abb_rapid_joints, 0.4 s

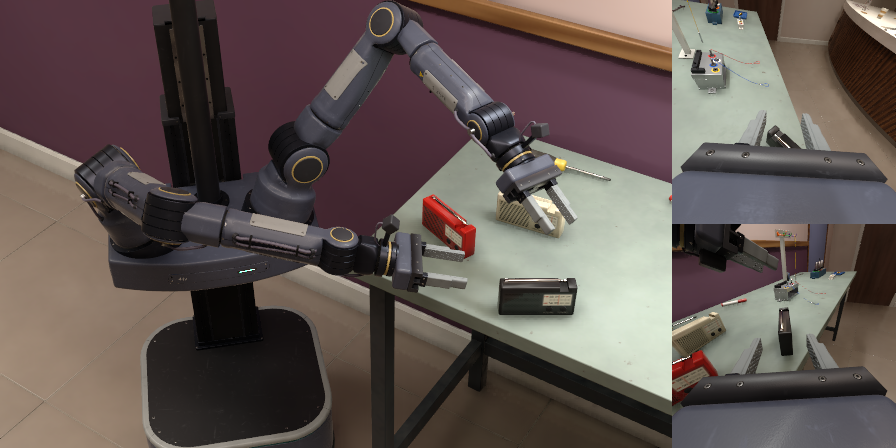R joints -28 81 44 56 26 6 94, 497 435 103, 21 96 -20, 98 -21 0, 64. L joints 100 19 74 89 140 -16 10, 502 615 188, 80 36 -48, 46 -88 11, 50. Torso joints 402. Camera 1822 13 1316, -77 12 -62, 17 98 -3
T_ROB_R: MoveAbsJ [-28.0,80.9,44.2,55.7,25.7,5.8,93.7], vmax, fine, tool0;
T_ROB_R: g_MoveTo 63.8;
T_ROB_L: MoveAbsJ [100.1,19.3,73.7,89.0,140.5,-15.6,10.0], vmax, fine, tool0;
T_ROB_L: g_MoveTo 49.9;
Set_torso [401.6];

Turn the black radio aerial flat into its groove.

Stop;
